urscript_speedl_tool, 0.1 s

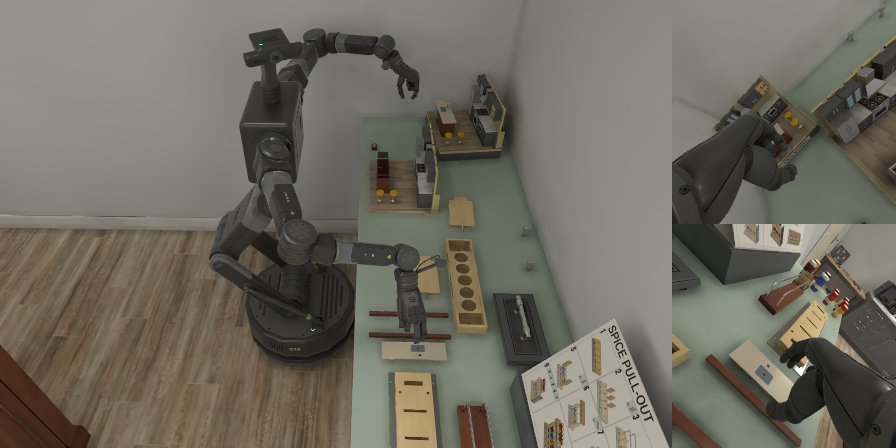R 186 1234 840, 0 100 0, 16 0 -99, 63, tips 15 8 124, 24 86 125, 6 86 125, -10 40 66, -21 39 59. L 258 1050 1831, 0 100 0, -98 0 20, 13, tips 15 -27 124, 15 -67 125, 6 -44 74, -10 -41 66, -21 -39 60. Base. Camera 2124, -2 69 72, 100 3 0

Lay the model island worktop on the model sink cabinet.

speedl(in_tool([-0.005, 0.086, 0.104, 0.05, -0.03, 0.54]), a=5) # right
rq_move(88) # right
set_thumb([0.000, 0.000, 0.000]) # right
set_index([0.000, 0.000, 0.000]) # right
set_middle([0.000, 0.000, 0.000]) # right
set_ring([0.000, 0.000, 0.000]) # right
set_little([0.000, 0.000, 0.000]) # right
speedl(in_tool([-0.054, 0.045, 0.006, -0.02, 0.00, 0.05]), a=5) # left
rq_move(230) # left
set_thumb([0.001, 0.045, 0.012]) # left
set_index([0.002, -0.048, 0.011]) # left
set_middle([0.000, 0.000, 0.022]) # left
set_ring([0.000, 0.010, 0.013]) # left
set_little([0.000, 0.000, 0.000]) # left
set_base([0.000, 0.000, 0.00])
